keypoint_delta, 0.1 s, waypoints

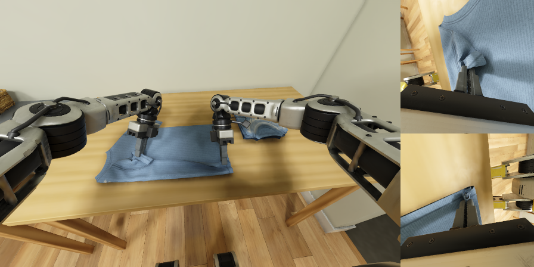R 87 445 306, 6 79 -61, 9 -61 -79, 4. L -231 436 335, -27 79 -55, 33 61 71, 4. Base. Head -7 45. Camera 1253, 0 70 71, 100 0 0

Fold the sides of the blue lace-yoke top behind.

R500499499501498497500503504 L497478487508502498507496491 B500500500 E499500
